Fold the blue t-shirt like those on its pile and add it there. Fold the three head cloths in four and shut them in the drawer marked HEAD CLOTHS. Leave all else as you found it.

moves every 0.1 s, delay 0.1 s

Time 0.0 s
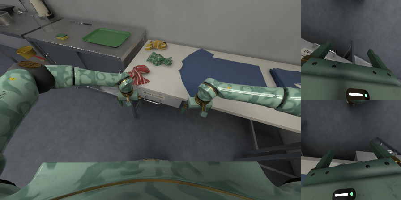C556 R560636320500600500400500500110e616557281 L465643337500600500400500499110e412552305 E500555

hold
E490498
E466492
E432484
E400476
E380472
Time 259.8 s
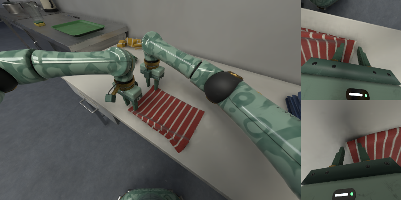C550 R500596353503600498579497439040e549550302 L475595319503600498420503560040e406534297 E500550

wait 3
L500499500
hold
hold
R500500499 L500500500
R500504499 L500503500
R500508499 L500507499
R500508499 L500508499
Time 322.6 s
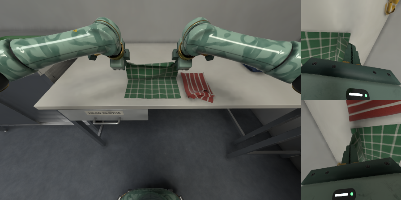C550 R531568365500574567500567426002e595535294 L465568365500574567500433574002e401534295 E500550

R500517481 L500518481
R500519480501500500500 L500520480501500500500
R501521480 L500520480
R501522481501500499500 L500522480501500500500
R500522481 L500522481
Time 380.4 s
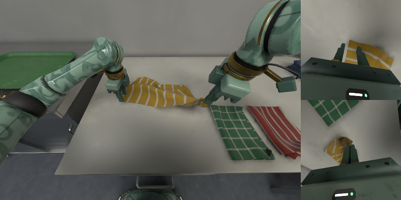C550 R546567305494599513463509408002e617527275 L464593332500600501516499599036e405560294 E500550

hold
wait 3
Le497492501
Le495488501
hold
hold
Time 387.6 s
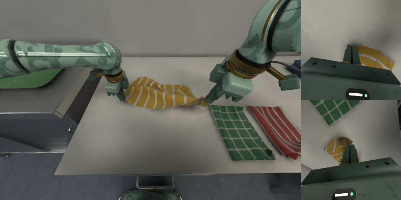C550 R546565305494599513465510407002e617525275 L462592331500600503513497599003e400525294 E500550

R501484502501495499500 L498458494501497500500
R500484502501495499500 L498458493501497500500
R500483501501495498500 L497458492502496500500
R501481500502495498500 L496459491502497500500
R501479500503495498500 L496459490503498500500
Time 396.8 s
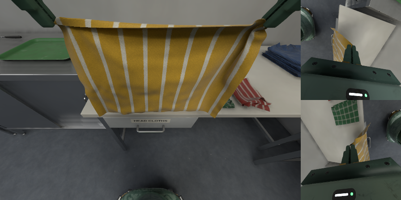C550 R552513308500593538500538407002e612495263 L451513307500593538500462593003e389489263 E500550

hold
hold
hold
hold
hold
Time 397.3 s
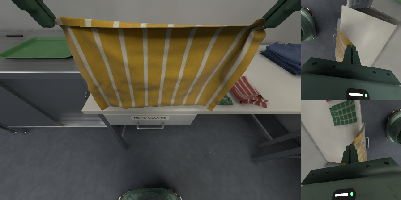C550 R552513307500593538500538407002e611495263 L451513307500593537500463593003e389489263 E500550

hold
hold
hold
hold
hold
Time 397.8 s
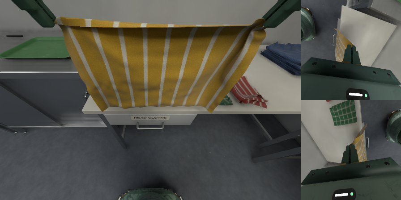C550 R552513307500593538500538407002e611495263 L451513307500593537500463593003e389489263 E500550

hold
hold
hold
hold
hold
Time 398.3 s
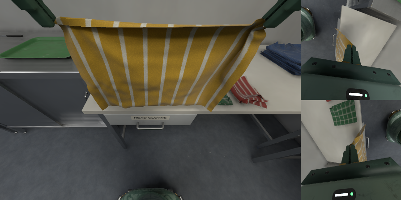C550 R552513307500593538500538407002e611495263 L451513307500593537500463593003e389489263 E500550

hold
R498507497 L498507497
R495515494501500500500 L495515495501500500500
R492525491502500500500 L492525494502500500500
R491531490502500500500 L491532493502500500500
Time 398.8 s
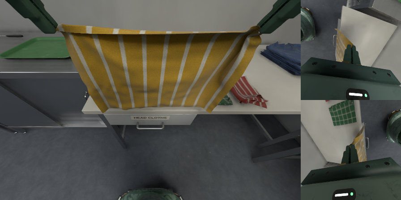C550 R550518306500592539500539408002e613498264 L450518305500592538499462592003e385493263 E500550

R492535491502500500500 L491535493502500500500
R493537493502501500500 L492536495503500500500
R495537496503501500500 L494537497504501500500
R496536502504500500500 L497536502504501500500
R498529515505500500500 L499529515504500500500
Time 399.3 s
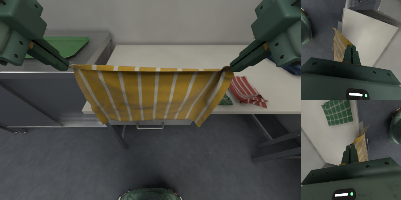C550 R547537303501590543500543410002e615506267 L446537303500590544500456590003e377504264 E500550

R500521527505500500500 L500521528505500501500
R501516535505500500500 L500516535505500500500
R501513537505500500500 L500513537505500500500
R500513537505500500500 L499513537505500500500
R500514537505500500500 L500514536505500500500
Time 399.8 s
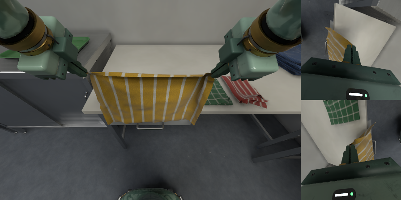C550 R546548319501586550500550414002e614516275 L446548319500586550500450586003e378513272 E500550

R500516536505500500500 L500516536505500500500
R501517535505500500500 L500517535505500500500
R500517535505500500500 L500518535505500500500
R500518534505500500500 L500518534505500500500
R500518534505500500500 L499519534505500500500
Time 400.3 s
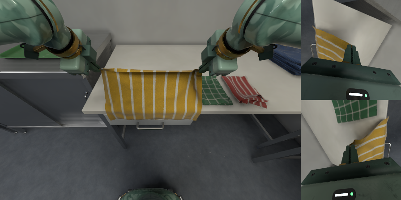C550 R546557338501582557500557418002e611526281 L446558338500582557500443582003e381523279 E500550

R500519534505500501500 L500519533504500500500
R501520533 L500520532504500500500
R501522532503500500500 L500521532
R500522531503500500500 L500522532503500500500
R500522531503500500500 L500523531503500499500
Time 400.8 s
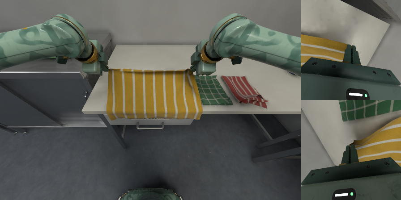C550 R546569356500579561500561421002e607536286 L446569356500579561501439579003e386532285 E500550

R501522532503500500500 L500522531503500499500
R501521532503500500500 L500521532503500500500
R501520533503500500500 L499520533503500500500
R500519534503500500500 L500519533503500500500e516510511
R500518534503500500500 L500518534503500500500
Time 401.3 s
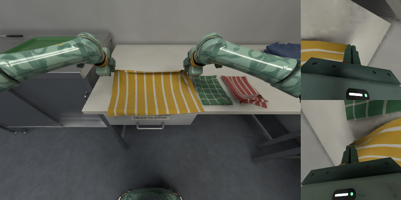C550 R546581373500577564500564423002e600544291 L446581373501577564500436577003e393540290 E500550

R501516533503500500500 L500516534
R501512528 L500513527502500500500
R501508520502500500500 L500508520
R500502510 L500503510
R500499503 L500499503501499500500
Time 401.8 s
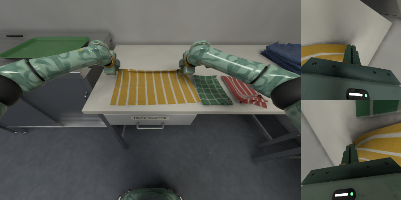C550 R547589387500575567500567425002e592549295 L446589387500575566501434575003e401544295 E500550

L500498500
R501499500
hold
hold
hold
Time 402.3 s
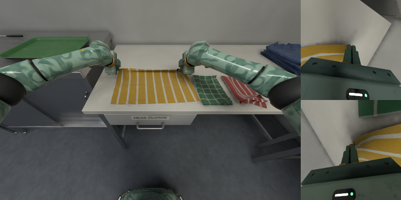C550 R547589388500574567500567426002e592549295 L446589388500574567500433574003e401544295 E500550

R500498499 L500498499
R500493498 L500493497
R501486496 L500486494
R502479492 L501478490
R502475488500499500500 L502475485500499500500
R502476484 L502475480
